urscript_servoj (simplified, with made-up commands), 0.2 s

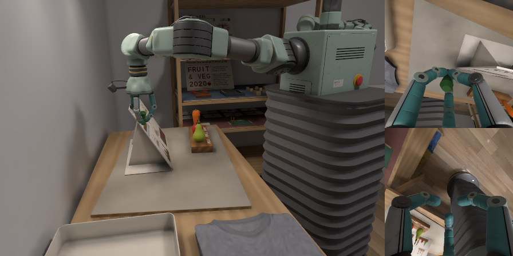R joints 113 59 -91 131 -109 119 43, 348 -259 1140, 0 -1 -100, -98 17 0, 35, tips 0 -26 132, 22 13 132, -22 13 133. L joints 59 109 -64 100 -114 103 -14, 243 636 1056, 0 1 -100, 91 42 0, 5, tips 0 6 145, 10 -6 146, -12 -7 146. Torso joints 428. Base. Camera -647 893 1306, 85 -43 -30, -46 -89 -3
right: servoj([1.9758, 1.0285, -1.5923, 2.2840, -1.9055, 2.0716, 0.7460])
right: rq_move(192)
right: set_thumb([0.000, -0.026, 0.132])
right: set_index([0.022, 0.013, 0.132])
right: set_middle([-0.022, 0.013, 0.133])
left: servoj([1.0332, 1.8989, -1.1103, 1.7480, -1.9835, 1.7925, -0.2405])
left: rq_move(246)
left: set_thumb([0.000, 0.006, 0.145])
left: set_index([0.010, -0.006, 0.146])
left: set_middle([-0.012, -0.007, 0.146])
set_torso([0.428])
set_base([0.000, 0.000, 0.0000])

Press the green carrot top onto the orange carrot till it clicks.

right: servoj([1.9743, 1.0286, -1.5922, 2.2845, -1.9061, 2.0700, 0.7472])
right: rq_move(193)
right: set_thumb([0.000, -0.025, 0.132])
right: set_index([0.023, 0.012, 0.132])
left: servoj([1.0199, 1.8179, -1.0086, 1.9127, -2.0443, 1.8791, -0.0333])
left: rq_move(231)
left: set_thumb([0.000, -0.011, 0.134])
left: set_index([-0.016, 0.006, 0.127])
left: set_middle([0.014, 0.006, 0.128])
set_base([0.000, 0.000, 0.0004])
